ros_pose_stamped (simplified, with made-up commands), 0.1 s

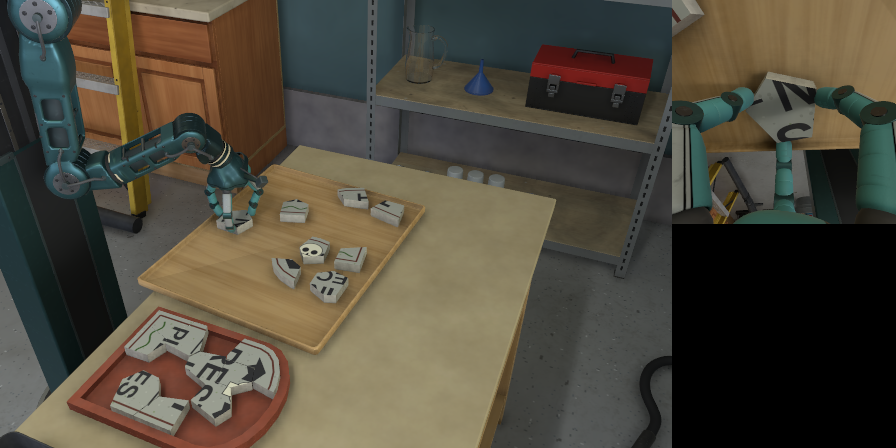R 301 172 33, 0 0 -100, -57 -82 0, 66, tips 0 -41 152, 36 21 152, -36 21 152. Base. Camera 1062 -829 899, -36 72 -59, 90 44 -2
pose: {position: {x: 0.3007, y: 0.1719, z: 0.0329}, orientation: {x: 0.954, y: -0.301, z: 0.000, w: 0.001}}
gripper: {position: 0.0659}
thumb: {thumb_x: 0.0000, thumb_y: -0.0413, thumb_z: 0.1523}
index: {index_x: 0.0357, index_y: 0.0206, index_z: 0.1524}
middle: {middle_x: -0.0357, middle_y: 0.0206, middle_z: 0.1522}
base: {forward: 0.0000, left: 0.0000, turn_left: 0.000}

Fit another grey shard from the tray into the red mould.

pose: {position: {x: 0.3009, y: 0.1715, z: 0.0373}, orientation: {x: 0.954, y: -0.301, z: 0.000, w: 0.001}}
gripper: {position: 0.0500}
thumb: {thumb_x: 0.0000, thumb_y: -0.0310, thumb_z: 0.1498}
index: {index_x: 0.0224, index_y: 0.0130, index_z: 0.1491}
middle: {middle_x: -0.0228, middle_y: 0.0130, middle_z: 0.1489}
